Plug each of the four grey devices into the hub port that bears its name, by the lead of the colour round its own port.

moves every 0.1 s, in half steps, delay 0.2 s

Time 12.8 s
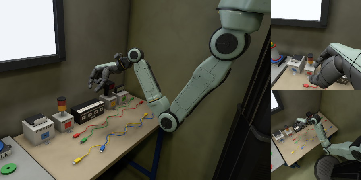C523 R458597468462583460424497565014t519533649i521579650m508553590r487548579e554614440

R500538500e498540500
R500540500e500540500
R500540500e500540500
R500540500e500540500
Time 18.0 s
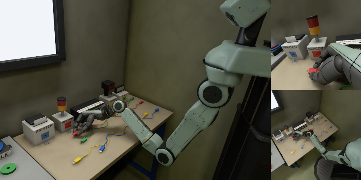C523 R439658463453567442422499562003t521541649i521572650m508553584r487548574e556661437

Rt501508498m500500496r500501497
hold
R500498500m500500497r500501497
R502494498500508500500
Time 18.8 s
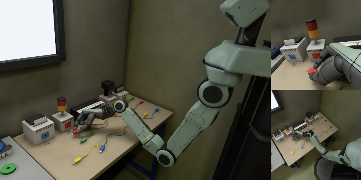C523 R439656462447567447428499570004t521540649i521573650m508554576r487551568e557662435

R505484489500534502500t502513496i502488496
R505486489500534502500t501515496i502486496
R505488491500534500500t501516495i502485495
R503490492500536500500t502518494i503483494
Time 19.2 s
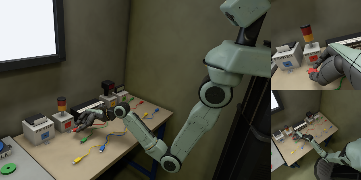C523 R440652461435567464450498586004t522540649i521572650m508554575r486552568e562664429

R501494492500536500500
R501498492500534500500
R499498494500534500500
R499498494500534500500
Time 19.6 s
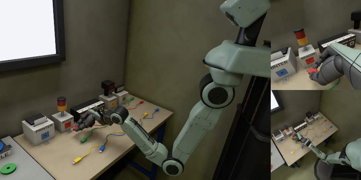C523 R440650460427566483475498597003t522541649i521572650m508554575r486552568e562664424

R499498492500536500500
R499498492500536498500
R499498492502534498500
R497498494502534500500
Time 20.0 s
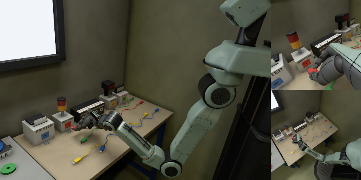C523 R440650459425566503502498600003t522541649i521572650m508554575r486552568e558663421

R497498494500536500500
R497498492500536500500
R495500493500534500500
R493500495500534498500
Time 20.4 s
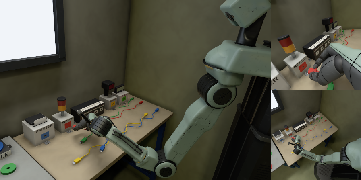C523 R440649459428566524529498596003t522541649i521572650m508554575r486552568e550661418

R490502499500534498500t502514496i502485495
R483510507500530500500t502516495i502484494
R474516514500524500500t502514495i502485495
R469520521498518500500t501509497i501491497
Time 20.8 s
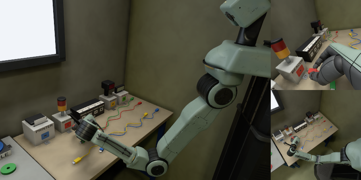C523 R439650459437565542553497585003t522541649i521572650m508554575r486552568e539656414

R471522520498516500500t501507498i501493498
R482514513t501510497i501491497
R495504505500502498500t501512497i502489497
Rt501510497i501491497
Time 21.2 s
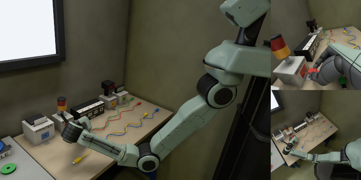C523 R433654463443565550565498576004t522540649i521573650m508554575r486552568e529650415

R500498500500500500500t501508498i501492498
R500500500
hold
R494498503499500496500
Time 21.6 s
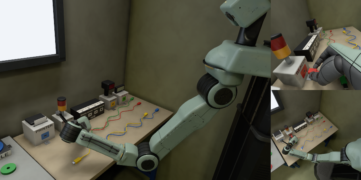C523 R432654464444566550565497576004t522541649i521573650m508554575r486552568e528650415

R491496505499500494500
R491498507
R493500505
R494500503
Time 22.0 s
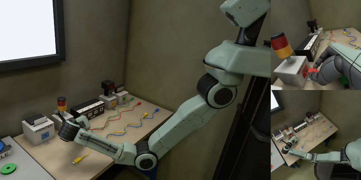C523 R431654464446567550565496576004t522540649i521573650m508554575r486552568e526648415

R494500503
hold
R496502503i501491497
R495504505t501510497i502489496
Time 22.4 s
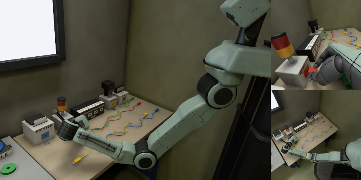C523 R430654465446567550565496576004t522541649i521573650m508554575r486552568e525648415

Rt501512497i502487496
Rt502514496i502486496
Rt502515495i502484495
R496502503t503516495i503482494
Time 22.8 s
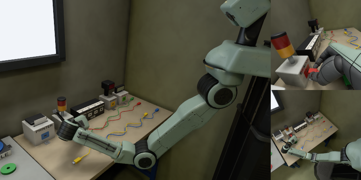C523 R430654465446567550565496576003t522541648i521573650m508554575r486552568e525647415

hold
Rt503519493i504479492
R496502503501500504500t503523491i504475490
R494502503499502508500t504524491i505474490
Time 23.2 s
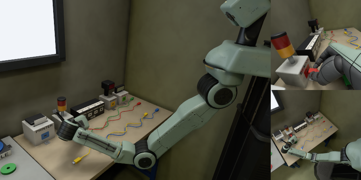C523 R430654465446567550565496576003t522542648i521573650m508554575r486552568e525647415

R493502505
R491502505
R486504504t501524491
R482506505
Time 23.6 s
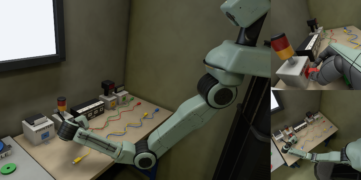C523 R430654466444566551566498575002t522542648i526573650m508554575r486552568e525648416

R479506505
R477508505
R473510508
R471510508
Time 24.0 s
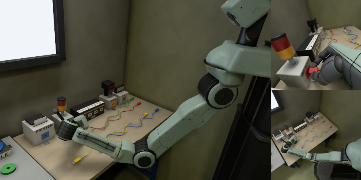C523 R429654466444566551567498575000t517545647i527574651m508554575r486552568e524647416

R471510508
R473512510t505515495i498476491
R481510509t503504499i499492498
R489510506t502498501i501499500
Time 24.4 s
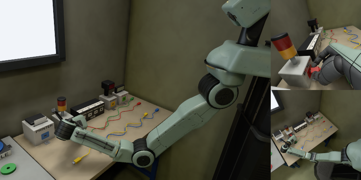C523 R427654467445565552567498574000t514547646i527575651m508554575r486552568e522646416

R495510505i503499500
R501504504t502498500i501499499
R502500502i501500500
R502500502t501497500i501502500
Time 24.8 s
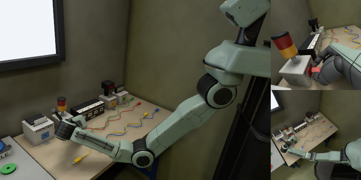C523 R427654467444566551566498575002t514544647i526576651m508554575r486552568e523646416

Rt503492501i499505500m500499504r500498503
Rt505490501i496505499m500498508r501497507
Rt504493501i496501499m500498509r501497508
R506502497t502499501i496497499m500499508r500499507
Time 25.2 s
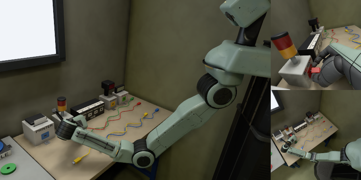C523 R427654467444566550566499575009t516539647i526580651m508553578r486551569e523647416

R517504493t501501501m500500506r500500505
R525506490498500498500i498498500
R525506490m500501502r500500502
R519504491500500498500t500502500i499498500m500501501
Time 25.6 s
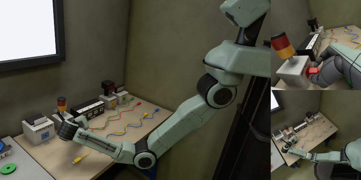C523 R430655466444566550566499576011t519535648i522578650m508552588r486549578e525648416

R511504494t500504500i500496500m500500501
R505502495t500504500i500495500
Rt500504500i500496500
Rt500504500i500495500
